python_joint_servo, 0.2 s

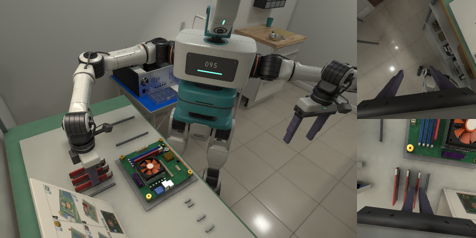R joints 91 42 -98 68 -87 83 -114, 572 -322 48, 1 0 -100, 64 76 1, 15. L joints 121 87 -96 128 107 -108 -110, 299 368 199, 0 0 -100, 45 -89 0, 90. Torso joints 367. Base. Camera 950 28 703, -77 -13 -63, -23 97 7
right.servo_j([1.584, 0.737, -1.714, 1.193, -1.513, 1.442, -1.990])
right.gripper.move(0.015)
left.servo_j([2.110, 1.520, -1.675, 2.239, 1.868, -1.890, -1.913])
left.gripper.move(0.090)
torso.move(0.367)
base.move(0.000, 0.000, 0.000)

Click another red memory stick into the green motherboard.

right.servo_j([1.584, 0.736, -1.713, 1.191, -1.512, 1.443, -1.991])
right.gripper.move(0.000)
